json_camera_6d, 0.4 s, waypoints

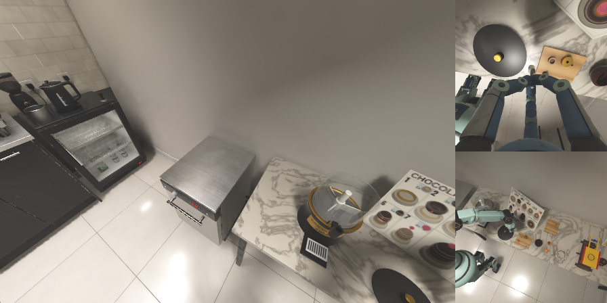R 704 424 395, 0 74 68, 66 50 -55, 0, tips 0 -6 145, 7 4 145, -9 5 146. Base. Camera 744, 0 -74 -68
{"arm": {"position": [0.704, 0.424, 0.395], "rotation": [0.748, -0.452, 0.487, 0.664, 0.505, -0.551], "gripper": 0.000, "thumb": [0.000, -0.006, 0.145], "index": [0.007, 0.004, 0.145], "middle": [-0.009, 0.005, 0.146]}, "base": [0.000, 0.000, 0.000]}

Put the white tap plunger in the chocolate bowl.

{"arm": {"position": [0.614, 0.354, 0.397], "rotation": [0.271, -0.646, 0.714, 0.963, 0.184, -0.199], "gripper": 0.004, "thumb": [0.000, 0.008, 0.137], "index": [-0.011, -0.005, 0.134], "middle": [0.010, -0.005, 0.133]}, "base": [0.000, 0.000, 0.000]}
